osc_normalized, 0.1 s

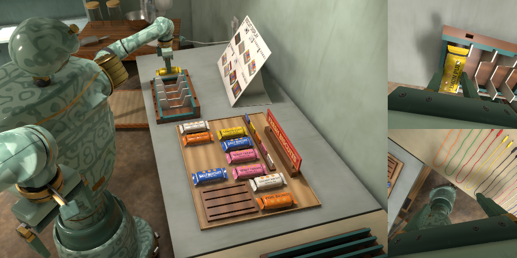R 370 -244 314, 0 0 -100, 0 -100 0, 110. L 37 671 109, 1 1 -100, 63 -78 0, 41. Base. Camera 753 -400 838, -36 66 -66, 89 46 -3

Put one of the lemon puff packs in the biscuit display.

[0.000, 0.000, 0.000, 0.000, 0.000, 0.000, -1.00, 0.000, 0.000, -0.076, 0.000, 0.000, 0.000, 0.28, 0.000, 0.000, 0.000]
